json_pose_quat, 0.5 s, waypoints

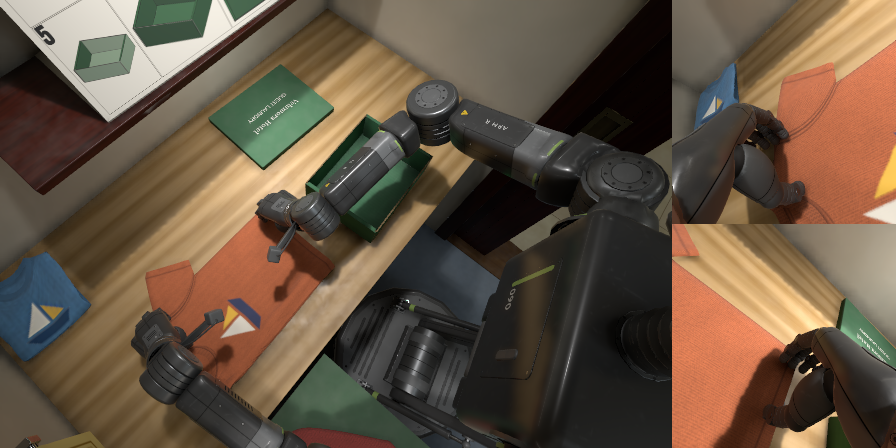R 517 -64 21, 0 0 -100, 98 -19 0, 57, tips 15 11 124, 21 83 125, 4 83 125, -13 83 122, -28 85 109. L 586 246 22, 0 0 -100, -98 22 0, 57, tips 15 -10 124, 21 -83 125, 4 -83 125, -13 -84 122, -27 -86 109. Base. Camera 296 172 857, 11 -34 -93, -89 -45 6
{"right": {"position": [0.517, -0.064, 0.021], "rotation": [0.001, -0.771, -0.637, 0.001], "gripper": 0.057, "thumb": [0.015, 0.011, 0.124], "index": [0.021, 0.083, 0.125], "middle": [0.004, 0.083, 0.125], "ring": [-0.013, 0.083, 0.122], "little": [-0.028, 0.085, 0.109]}, "left": {"position": [0.586, 0.246, 0.022], "rotation": [0.001, -0.626, 0.780, -0.001], "gripper": 0.057, "thumb": [0.015, -0.010, 0.124], "index": [0.021, -0.083, 0.125], "middle": [0.004, -0.083, 0.125], "ring": [-0.013, -0.084, 0.122], "little": [-0.027, -0.086, 0.109]}, "base": [0.000, 0.000, 0.000]}

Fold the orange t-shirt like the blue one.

{"right": {"position": [0.516, -0.063, 0.023], "little": [-0.027, 0.085, 0.109]}, "left": {"position": [0.585, 0.246, 0.022], "thumb": [0.015, -0.011, 0.124], "ring": [-0.013, -0.083, 0.121], "little": [-0.027, -0.085, 0.109]}}
